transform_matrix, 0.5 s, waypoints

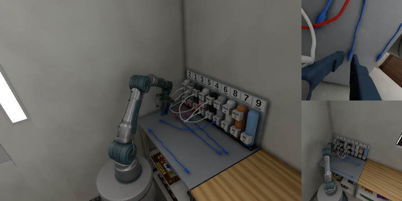R 470 324 67, -29 -9 -95, -91 -28 30, 21. Base. Camera -55 -765 867, 33 82 -48, 89 -43 -13
matrix: 0.295 -0.910 -0.291 0.470 -0.955 -0.282 -0.087 0.324 -0.003 0.304 -0.953 0.067; gripper: 0.021
base: 0.000 0.000 0.000

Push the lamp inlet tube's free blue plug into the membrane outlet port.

matrix: 0.291 -0.912 -0.290 0.448 -0.957 -0.277 -0.089 0.316 0.001 0.304 -0.953 0.023
